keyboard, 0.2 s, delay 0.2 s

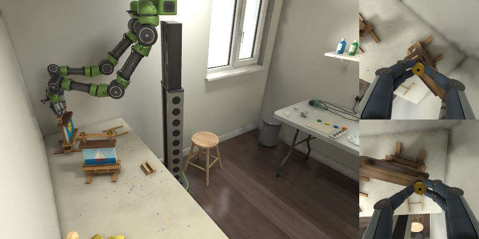R -812 651 1420, 0 100 0, -56 0 83, 16, tips 0 -17 145, 12 16 146, -12 16 146. L -780 650 1276, 1 100 0, -88 1 47, 16, tips 0 17 145, 12 -15 146, -12 -16 146. Base. Camera 955, 1 47 88, 100 -1 0

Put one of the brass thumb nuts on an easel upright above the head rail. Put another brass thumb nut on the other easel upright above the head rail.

R> x15 L> x15
